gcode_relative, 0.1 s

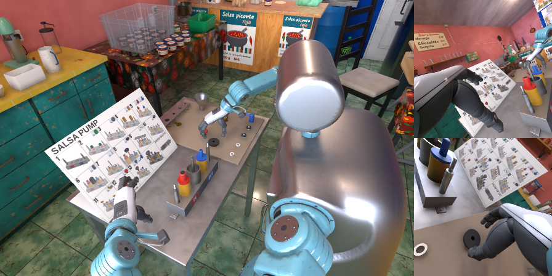R 447 -273 60, 0 0 -100, 92 40 0, 64, tips 15 7 124, 21 86 125, 4 86 125. L 488 193 176, 15 -62 -77, -64 53 -56, 96, tips 15 12 123, 21 -106 124, 4 -106 125. Base. Camera 153 509 730, 30 -71 -63, -93 -36 -3

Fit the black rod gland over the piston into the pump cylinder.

T1 G91 G1 X0.0 Y0.0 Z-2.6 A0.0 B0.0 C0.0 S63.9
